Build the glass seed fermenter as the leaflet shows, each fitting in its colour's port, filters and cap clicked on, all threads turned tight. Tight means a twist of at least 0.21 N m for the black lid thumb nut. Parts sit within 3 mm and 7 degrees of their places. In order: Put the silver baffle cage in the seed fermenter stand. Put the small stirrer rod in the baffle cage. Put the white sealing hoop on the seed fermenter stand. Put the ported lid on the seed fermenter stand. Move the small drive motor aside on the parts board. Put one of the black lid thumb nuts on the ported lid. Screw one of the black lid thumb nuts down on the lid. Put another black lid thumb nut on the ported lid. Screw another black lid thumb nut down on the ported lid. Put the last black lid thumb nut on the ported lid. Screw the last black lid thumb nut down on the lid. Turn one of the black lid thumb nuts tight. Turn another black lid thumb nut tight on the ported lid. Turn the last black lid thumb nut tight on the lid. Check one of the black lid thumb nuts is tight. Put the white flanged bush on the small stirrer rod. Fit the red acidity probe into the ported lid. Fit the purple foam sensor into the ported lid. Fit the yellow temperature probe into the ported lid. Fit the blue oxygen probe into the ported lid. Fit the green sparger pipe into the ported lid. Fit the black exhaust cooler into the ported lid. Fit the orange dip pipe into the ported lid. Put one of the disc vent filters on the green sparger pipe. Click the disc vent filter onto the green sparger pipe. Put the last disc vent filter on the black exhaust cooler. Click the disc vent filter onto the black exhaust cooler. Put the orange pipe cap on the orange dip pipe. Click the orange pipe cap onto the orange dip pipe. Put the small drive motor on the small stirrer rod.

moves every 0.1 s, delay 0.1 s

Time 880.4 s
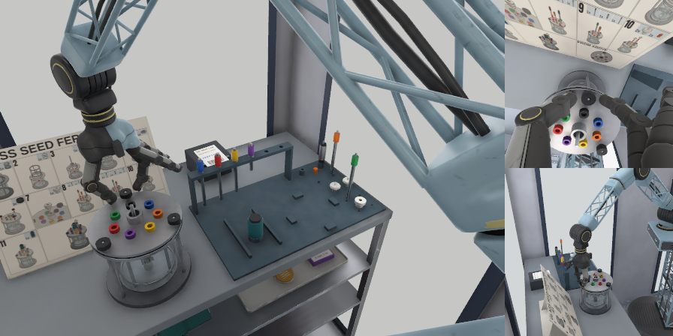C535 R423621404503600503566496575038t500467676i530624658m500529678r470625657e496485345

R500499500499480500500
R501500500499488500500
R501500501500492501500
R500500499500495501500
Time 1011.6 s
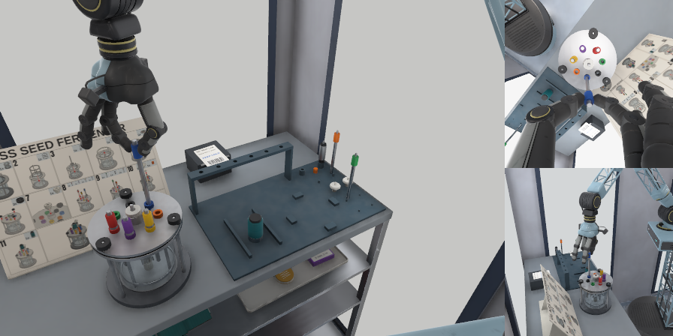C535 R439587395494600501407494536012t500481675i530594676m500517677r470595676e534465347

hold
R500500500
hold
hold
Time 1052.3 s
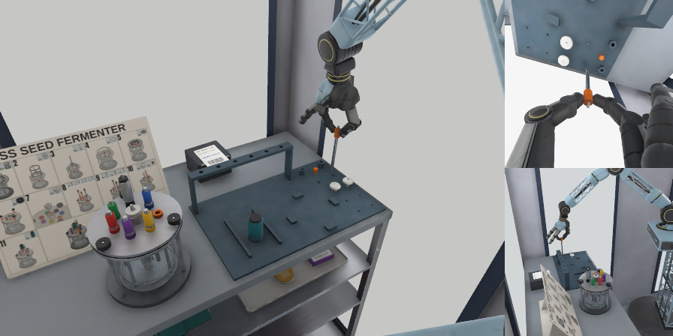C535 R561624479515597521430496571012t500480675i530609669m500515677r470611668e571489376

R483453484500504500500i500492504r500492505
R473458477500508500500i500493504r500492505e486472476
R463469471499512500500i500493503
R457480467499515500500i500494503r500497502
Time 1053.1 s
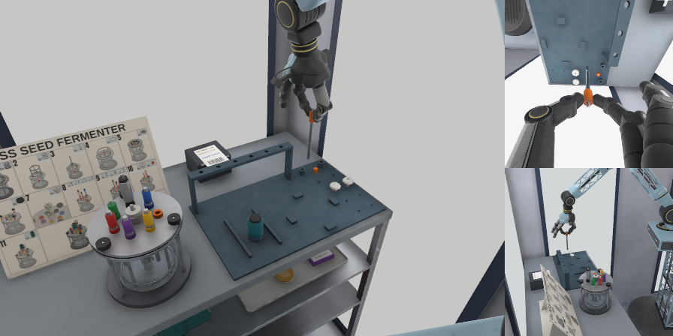C535 R535600458521596516454495589012t500480675i530596676m500515677r470600675e555470358

R454488465499517500500
R453487466500517500500t500513495r500498500
R453488466500517500500
R454487466499517500500r500496502
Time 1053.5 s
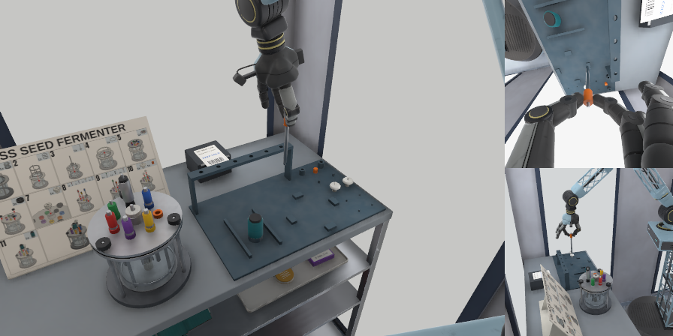C535 R514595441524596510480495598012t500480675i530595676m500515677r470599674e541464349

R454488466499517500500r500496502e480497489
R454488466499517500500
R455488466499517500500
R454487466499517500500
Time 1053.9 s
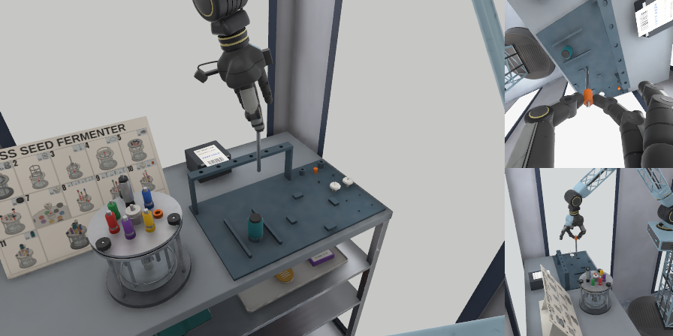C535 R498590429526597504501495600011t500480675i530595676m500515677r470595676e535463345

R454488466499517500500
R454487466499517500500
R455487466500517500500
R454488466500517500500
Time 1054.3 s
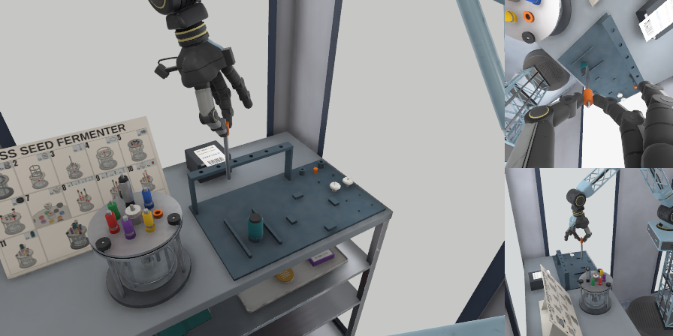C535 R479585415526597498525496597011t500480675i530595676m500515677r470595676e527462340

R454488466499517500500
R455488466499517500500
R455488466499516500500
R456488466500516500500
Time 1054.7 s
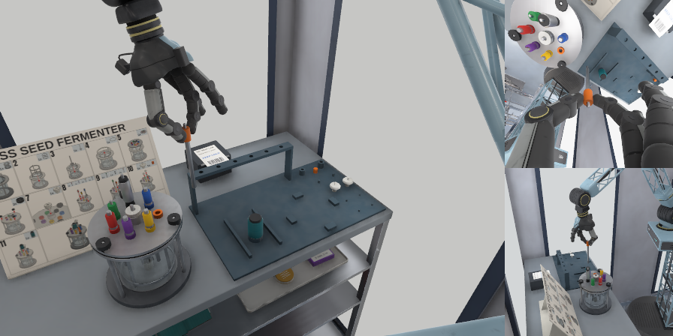C535 R459580399525596491550495586011t500480675i530595676m500515677r470595676e517463333

R461491471500514500500
R469496477499512501500
R482505486499507501500
R493512494e496504505
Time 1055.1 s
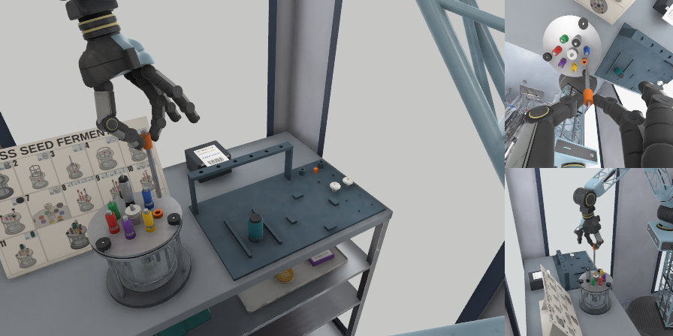C535 R445578389522597487564496577011t500480675i530595676m500515677r470595676e511464331

R499512498500501500500e499504506
R500508500
R500505500
hold
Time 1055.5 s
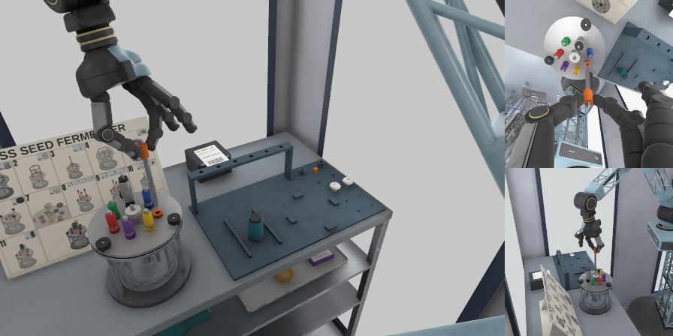C535 R445582388522597487565496576011t500480675i530595676m500515677r470595676e511466332

R501501501
R501500500
hold
hold
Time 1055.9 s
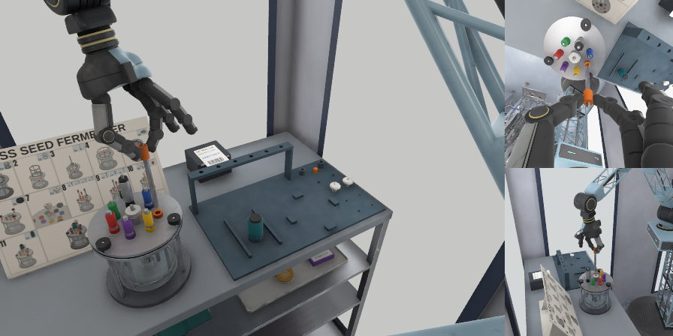C535 R445583388522597487564496576011t500480675i530595676m500515677r470595676e510466332

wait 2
R501504499500500501500
R502508499501500502500
R502510499
R501508499
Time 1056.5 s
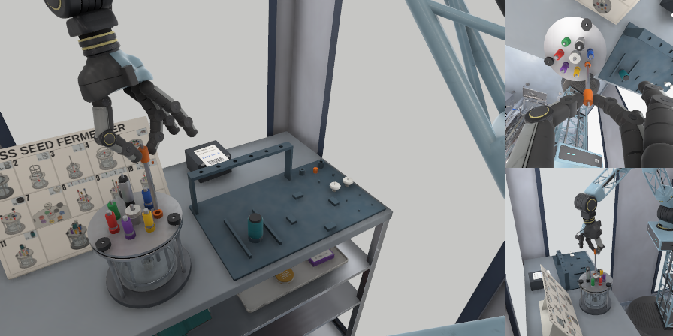C535 R445584388521597487564496576011t500480675i530595676m500515677r470595676e511466332

R500507499
R500506500
R501504500
R501503500
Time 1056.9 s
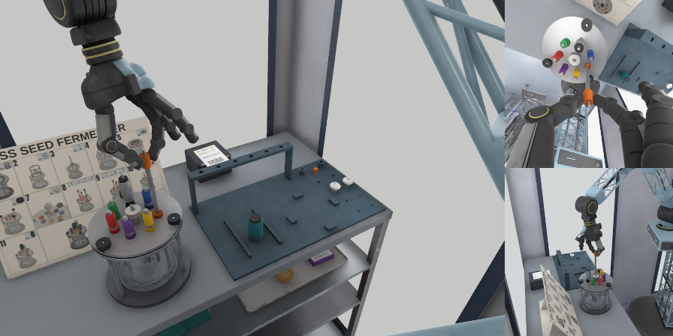C535 R445588388521597487565496576011t500480675i530595676m500515677r470595676e510466333

hold
R500500500
hold
hold
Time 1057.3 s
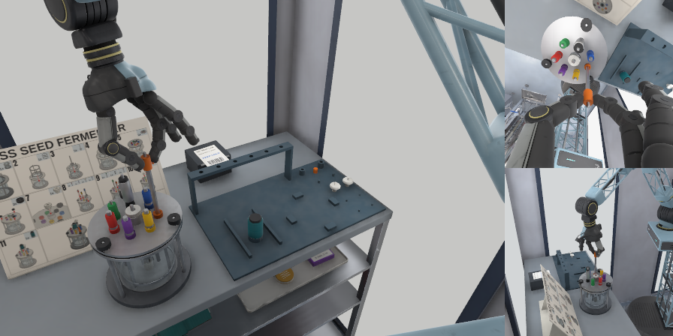C535 R445588388521597487565496576011t500480675i530595676m500515677r470595676e510466333

R500507500
R500516500
R501524500
R501528500
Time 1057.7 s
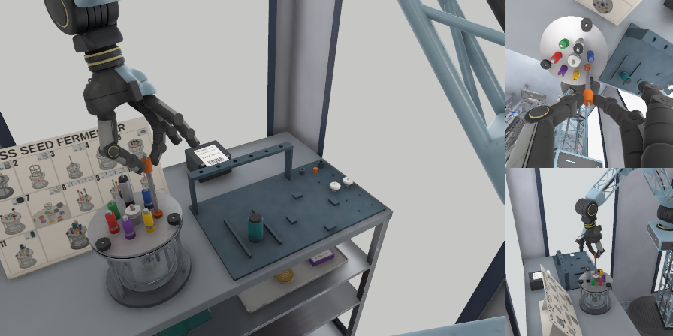C535 R445592388521597487565496576011t500480675i530595676m500515677r470595676e509468335

R501529499
R500530500
R500529500
R500529500
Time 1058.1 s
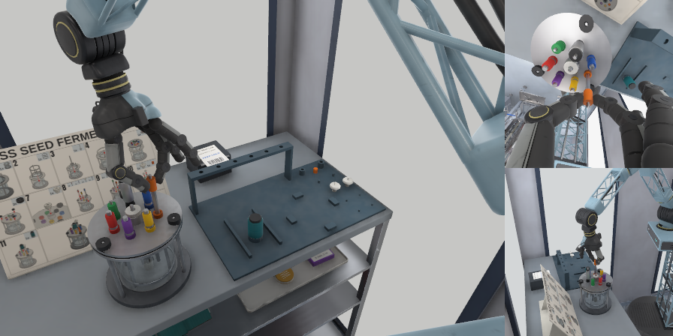C535 R445604388521597487565496576011t500480675i530595676m500515677r470595676e505473338

R500525499
R501520499
R501514500
R501510500
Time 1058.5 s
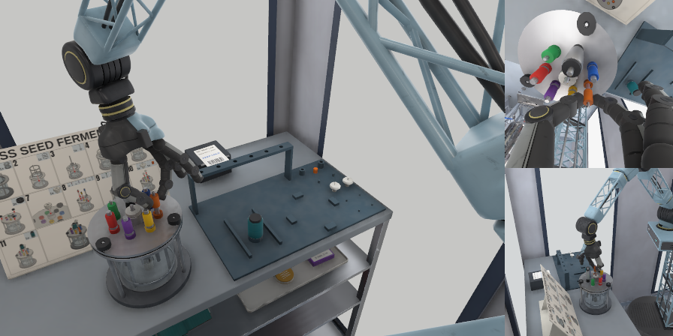C535 R445613388521597487565496576012t500480675i530595676m500515677r470595676e502476340

R500508500
R500507499
R501504500
R501502500
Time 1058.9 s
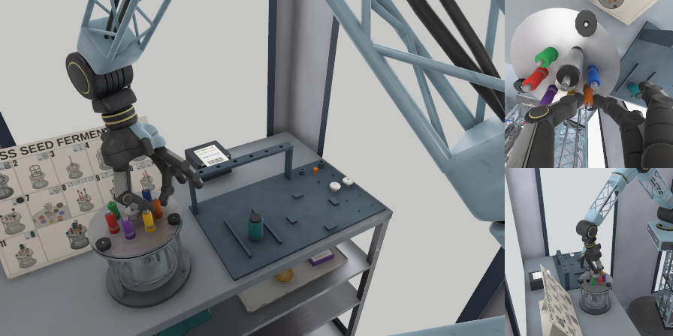C535 R445617388521597487565496576011t500480675i530595676m500515677r470595676e501478341

hold
R500501499
hold
hold
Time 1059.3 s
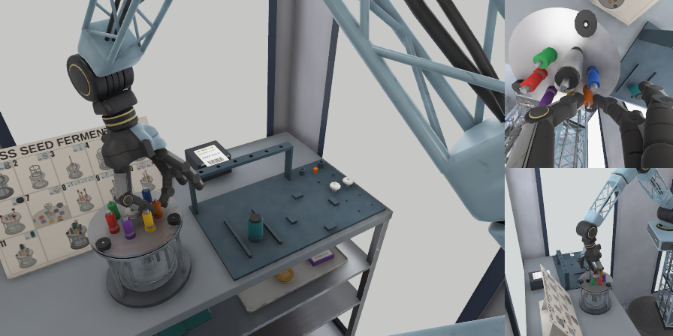C535 R445618388521597488565496576011t500480675i530595676m500515677r470595676e501478341

hold
Rt500507498m500490497
Rt500499500m500499500
Rm500501500
Rt500499500
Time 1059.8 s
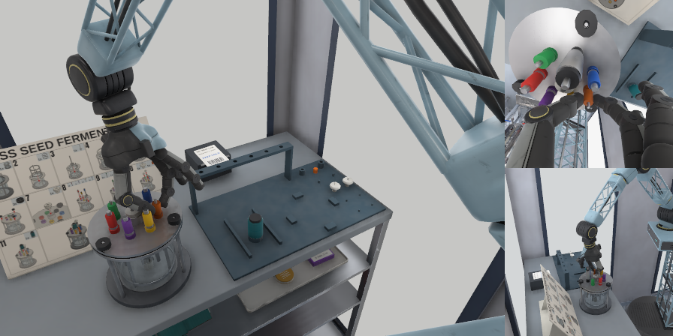C535 R445618388521597488565496576014t500479675i530595676m500516678r470595676e501478341

Rt500499500m500500499
Rt500499500m500500499
Rt500498500m500501500
Rm500501500
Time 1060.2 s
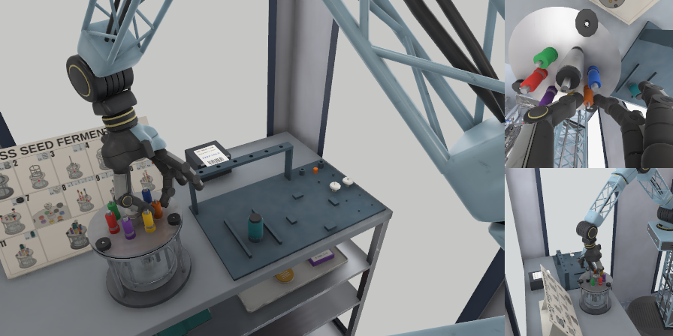C535 R445618388521597487565496576016t500478675i530595676m500517677r470595676e501478341

R500497501
R499492501
R498487502
R497483502i500515492m500502500r500514492
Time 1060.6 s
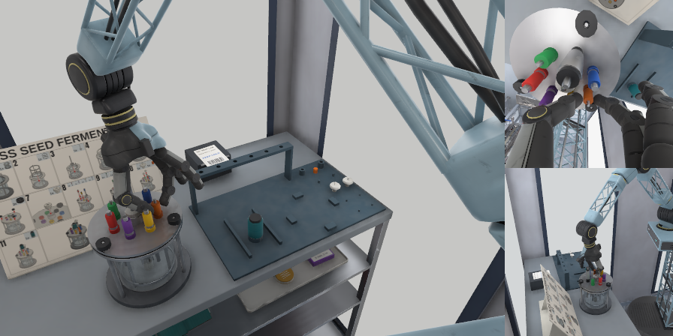C535 R445616388521597487565496576018t500477675i530595676m500518677r470595676e502477340

R497483502t500501500i500519489m500503500r500517491
R497486502i500519489r500520488
R498490501t500500501i500516489r500516489
R498493501i500512490m500501501r500513490
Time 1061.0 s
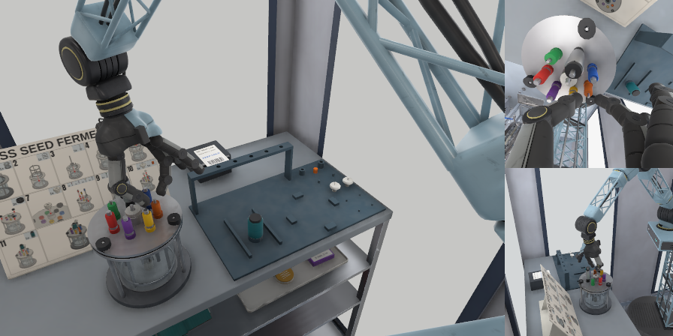C535 R444610389521597488564496576020t500477675i530611667m500520677r470611668e502475339

Ri500508493
R500497500i500504496r500505495
Ri500505496
hold
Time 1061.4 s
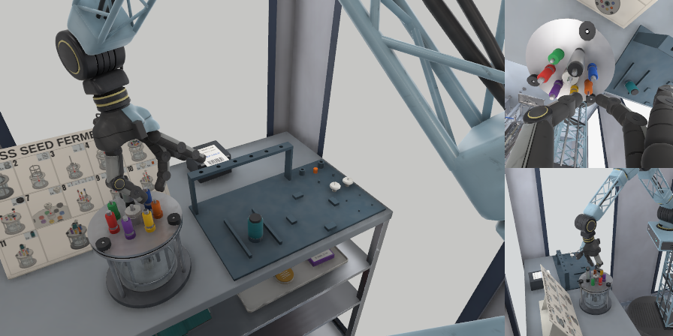C535 R443608389521597487564496576022t500476676i530620661m500522678r470623658e503475339

Rr500502499
hold
hold
R502487504500498501500t500497500m500502500
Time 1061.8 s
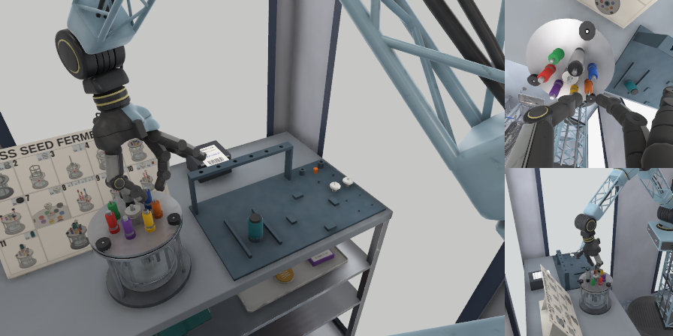C535 R443608389521597487565496576022t500476676i530624657m500521678r470625656e503475339

R507476509500495501500t500494500m500506500
R523482517501489501500t500491500m500509500
R540500522501482501500t500491500m500509500e524490507
R550512527501479501500
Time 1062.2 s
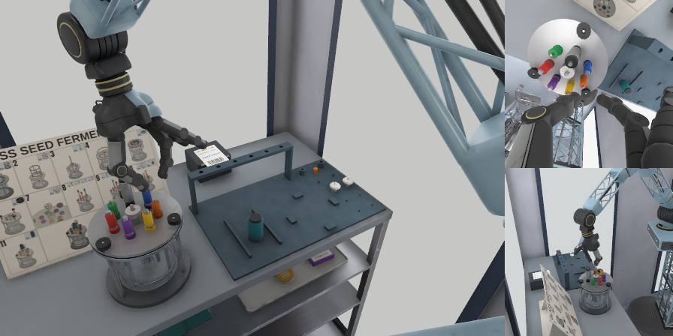C535 R447602392520597490559496581031t500472676i530625657m500526678r470625657e507471338

R552512528500478501500
R552511526500478502500
R551512526501478502500
R551512526501478502500
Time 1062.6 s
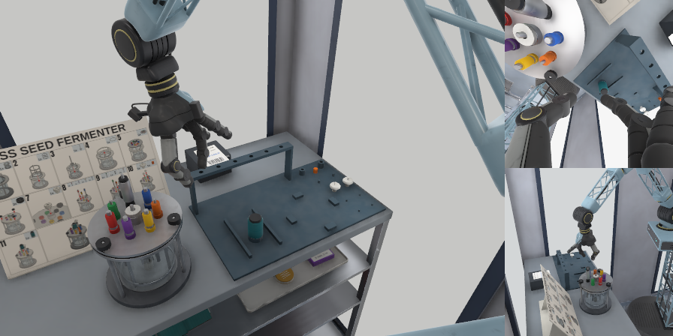C535 R470608405520598497527497596043t500466676i530625657m500532678r470625657e521468344

R551512526501478501500
R551512526501478501500
R551512527500479502500
R551512527500479502500
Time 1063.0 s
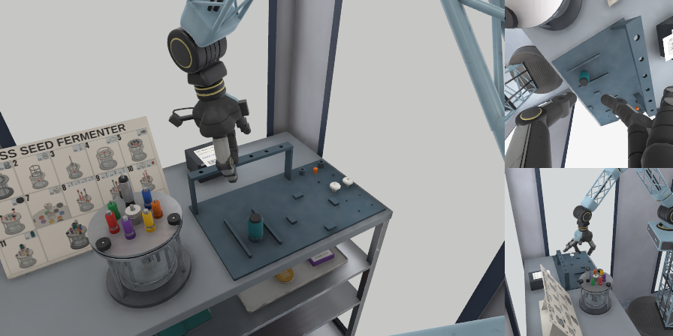C535 R490613416518598504496497600043t500466676i530625657m500532678r470625657e532466348

R551512527500478502500e535501515
R550512526500478502500e537503515
R551512527500478501500e538504515
R552512527500478501500
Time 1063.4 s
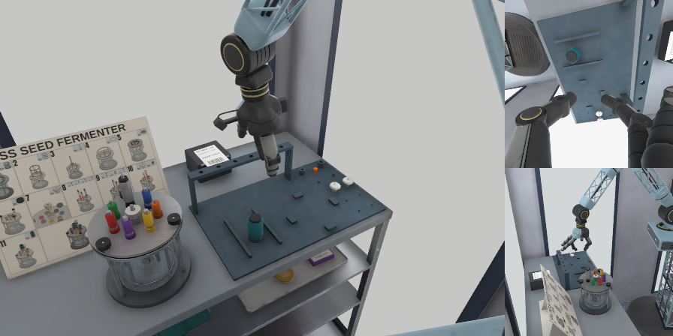C535 R511618427514599508466497594043t500466676i530625657m500532678r470625657e547468355

R551512527500479502500
R551512527500479502500
R551512527499478502500
R551512527499478501500
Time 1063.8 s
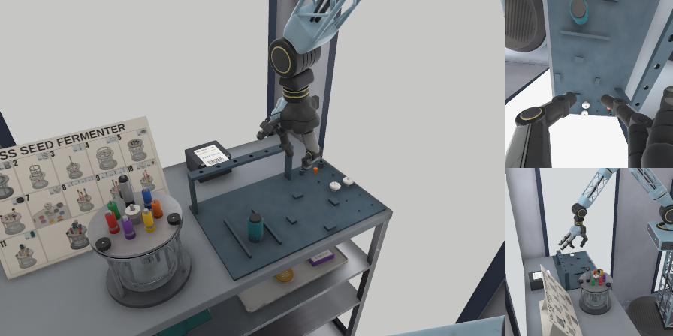C535 R529622437509599511442497581043t500466676i530625657m500532678r470625657e559470360

R551512527499478501500
R551512527500478501500
R549514526499480502500
R537526520499485501500
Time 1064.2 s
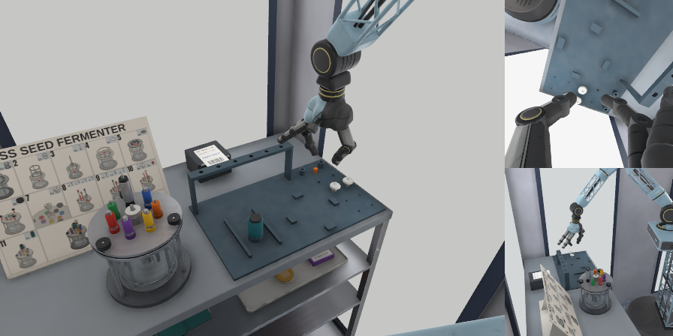C535 R552628450504599511417497556043t500466676i530625657m500532678r470625657e583480367

R521538513500491501500e522530520
R507544507501496500500e507529521
R502541504
R500531503
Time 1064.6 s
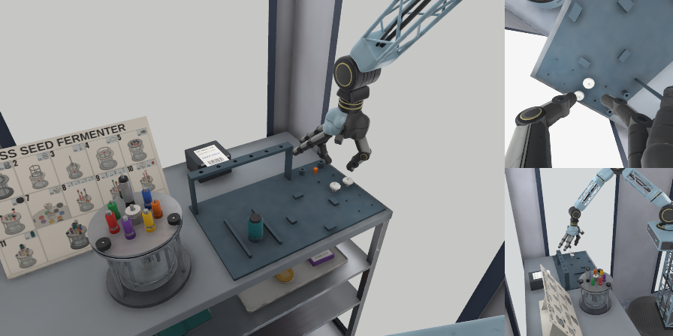C535 R560643455502599510411497546043t500466676i530625657m500532678r470625657e588492375

R499522502
R500513501
R500508500
R500505500
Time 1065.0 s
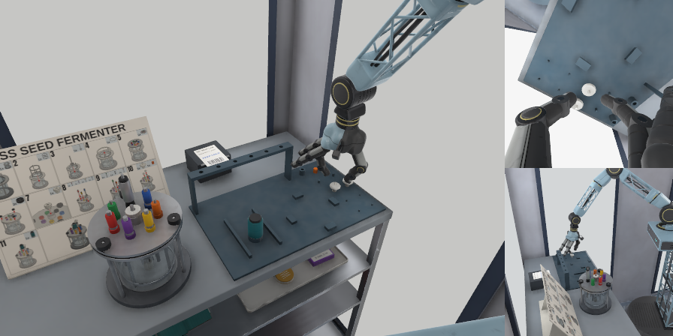C535 R560651456502599511412497546043t500466676i530625657m500532678r470625657e587496379

hold
R500501500
hold
hold
R501509501
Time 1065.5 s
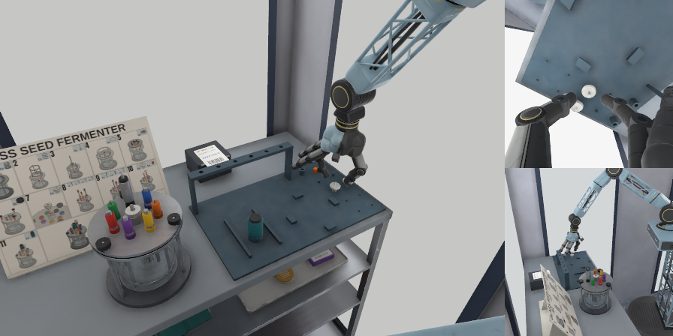C535 R560652456502599511411497546043t500466676i530625657m500532678r470625657e587496379

R501517502
R501520503
R500514503
R500509501
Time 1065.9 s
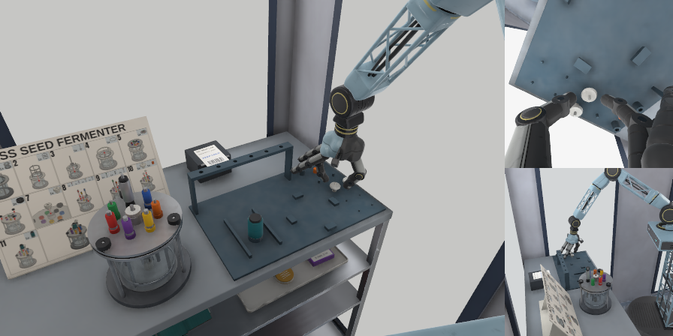C535 R560658457502599511411497546043t500466676i530625657m500532678r470625657e586500381

R500506500
R500504500
R500503500
hold
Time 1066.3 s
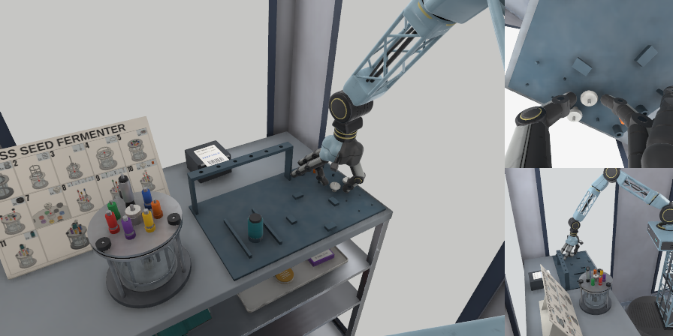C535 R560661457502599511411497546043t500466676i530625657m500532678r470625657e586502383

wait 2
Rt500503500m500497500
Rt500506500m500494500
hold
Rt500506500m500494500
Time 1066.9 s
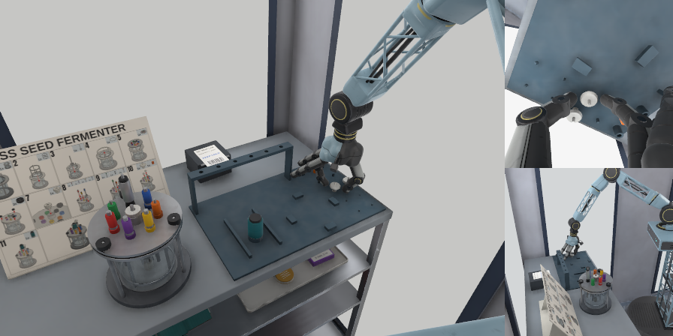C535 R560661457502599511411497546039t500468676i530625657m500530678r470625657e586502383

Rt500506500m500494500
Rt500506500m500494500
Rt500503499m500496499
Rt500505498i500498502m500492497r500498502
